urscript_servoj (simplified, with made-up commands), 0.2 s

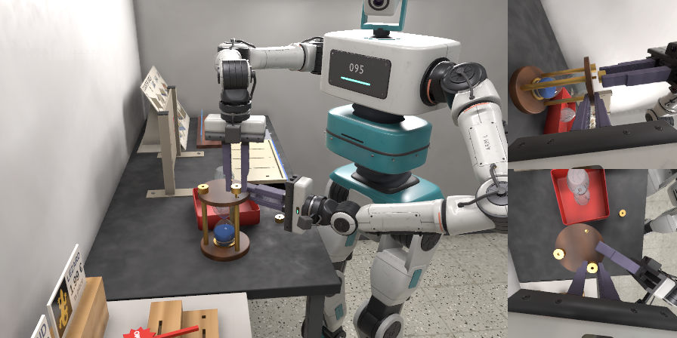R joints 94 7 -88 69 -87 94 -166, 514 0 198, 0 0 -100, -76 65 0, 24. L joints 49 47 -88 106 -125 -18 89, 472 -26 161, 44 -90 0, 0 0 100, 10. Torso joints 389. Base. Camera 977 748 645, -51 -75 -42, -83 56 0
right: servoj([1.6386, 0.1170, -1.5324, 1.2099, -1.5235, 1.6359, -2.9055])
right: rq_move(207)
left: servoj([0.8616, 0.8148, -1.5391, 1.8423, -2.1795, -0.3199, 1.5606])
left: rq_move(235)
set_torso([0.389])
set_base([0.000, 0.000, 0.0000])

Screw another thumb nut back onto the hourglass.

right: servoj([1.6353, 0.1214, -1.5341, 1.2140, -1.5257, 1.6331, -2.9041])
right: rq_move(255)
left: servoj([0.8595, 0.8133, -1.5398, 1.8391, -2.1818, -0.3281, 1.5599])
left: rq_move(252)
set_base([0.000, 0.000, -0.0003])
